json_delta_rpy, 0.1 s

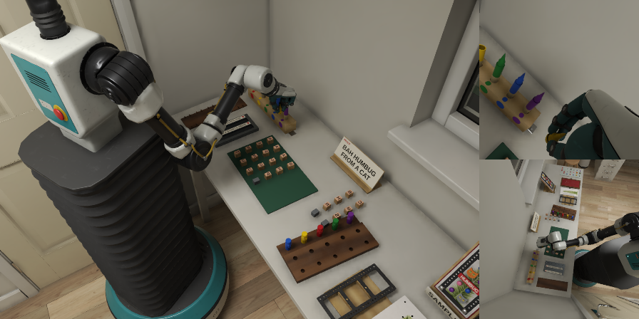R 507 -301 930, 1 0 -100, 97 -26 1, 5, tips 16 35 124, 24 56 125, 7 55 125, -11 43 56, -22 42 51. Base. Camera -430 -847 1850, 53 42 -74, 57 -82 -7

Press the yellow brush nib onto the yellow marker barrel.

{"arm": {"position": {"x": 18.2, "y": 18.7, "z": -0.4}, "rotation": {"roll": 0.0, "pitch": -0.4, "yaw": 6.3}, "grip": 0.00, "thumb": {"thumb_x": 1.0, "thumb_y": 1.0, "thumb_z": 0.0}}}
